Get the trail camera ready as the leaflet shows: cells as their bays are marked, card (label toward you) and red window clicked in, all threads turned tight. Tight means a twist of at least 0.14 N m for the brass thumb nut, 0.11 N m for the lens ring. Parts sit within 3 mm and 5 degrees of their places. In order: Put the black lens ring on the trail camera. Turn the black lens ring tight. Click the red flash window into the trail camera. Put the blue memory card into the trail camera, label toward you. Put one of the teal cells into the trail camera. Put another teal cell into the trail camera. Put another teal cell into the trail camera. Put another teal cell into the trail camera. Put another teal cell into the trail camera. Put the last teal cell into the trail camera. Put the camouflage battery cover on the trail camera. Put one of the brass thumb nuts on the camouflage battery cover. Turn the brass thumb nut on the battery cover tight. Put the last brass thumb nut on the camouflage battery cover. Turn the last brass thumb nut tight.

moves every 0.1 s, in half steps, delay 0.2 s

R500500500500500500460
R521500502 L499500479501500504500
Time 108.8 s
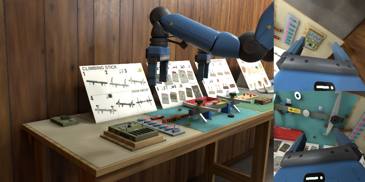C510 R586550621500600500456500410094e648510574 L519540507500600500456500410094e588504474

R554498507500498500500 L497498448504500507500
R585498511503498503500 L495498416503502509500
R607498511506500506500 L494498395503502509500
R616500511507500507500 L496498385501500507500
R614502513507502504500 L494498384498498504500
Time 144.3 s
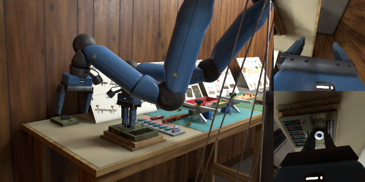C510 R492589535500600500430500571031e572530536 L444564487479598504428488431094e526543469

hold
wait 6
R500498500500520500500
R500498500500536500500
R500498500500526500500
hold
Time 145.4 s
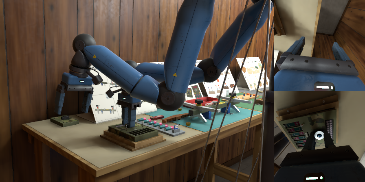C510 R492589535500600500439500580031e572529536 L444564487479598504428488431094e525543469

hold
R502498501500506500511
hold
hold
hold
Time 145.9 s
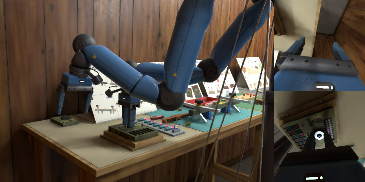C510 R492589535500600500443500582031e572530537 L444564487479598504428488431094e525543469

hold
hold
hold
hold
hold
hold
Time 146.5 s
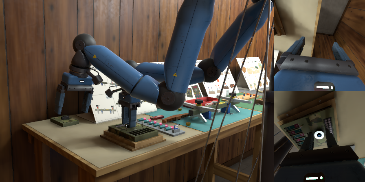C510 R492589535500600500444500583042e572530537 L444564487479598504428488431094e526543469

R501500498
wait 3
R500492500
R500484500
R500474500
R502464501500496500500 L505500504
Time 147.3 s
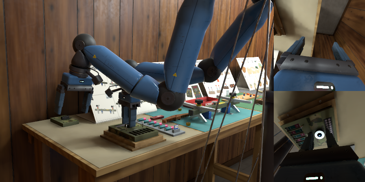C510 R492587535500600500444500583042e572530536 L444564487479598504428488431094e526543469

R512446508500480500500 L522500533502502501500
R525432518500462500500 L543498564505506503500
R544440534501456503500 L557498586508508502500
R561456549501458503500 L566498595506508501500
R569474556501460507500 L569498598507510499500
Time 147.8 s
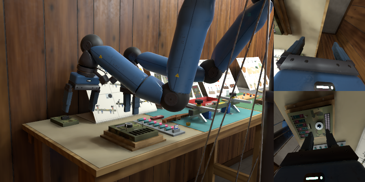C510 R498573539499600500426499567042e576532538 L452564499479597508426489434094e531544469

R571486560503460512500 L569500598508512497500
R578496565507458512500 L567500598506512496500
R583500568508458511500 L567498598504512495500
R588502572510458507500 L567498598505512494500
R591502574513458506500 L569500598505512494500
